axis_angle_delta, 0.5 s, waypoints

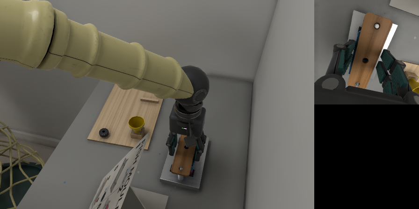R 868 -236 76, 2 0 -100, -94 35 -2, 59. Camera 772 -684 711, 3 70 -71, 100 -7 -2

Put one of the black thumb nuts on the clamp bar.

position: 0.0 0.0 0.9; rotation: 0.15 -0.09 0.98 0.3; gripper: 6.6
